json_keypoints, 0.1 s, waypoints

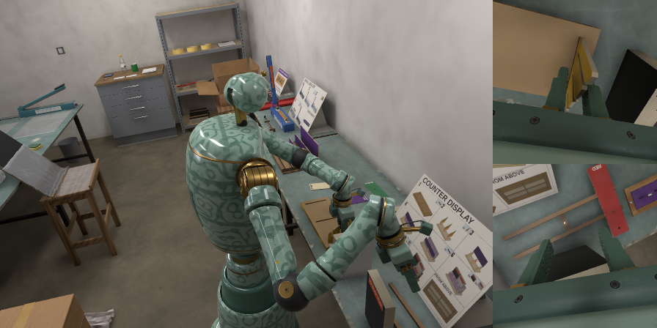R 381 -526 203, 30 -26 -92, -21 -96 21, 60. L 377 -127 48, 2 0 -100, 0 -100 0, 19. Base. Camera -50 -1082 933, 9 87 -48, 98 -17 -13
{"right": {"points": [344.2, -494.7, 312.9, 389.0, -488.0, 194.8, 372.5, -564.5, 211.2]}, "left": {"points": [374.7, -127.1, 168.4, 376.7, -146.8, 48.4, 376.6, -107.7, 48.4]}, "base": [0.0, 0.0, 0.000]}

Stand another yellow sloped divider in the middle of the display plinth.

{"right": {"points": [344.1, -494.3, 313.7, 388.9, -487.6, 195.6, 372.4, -564.1, 212.1]}, "left": {"points": [375.5, -124.0, 235.8, 377.6, -143.5, 115.8, 377.4, -104.4, 115.8]}, "base": [0.3, 0.0, 0.000]}
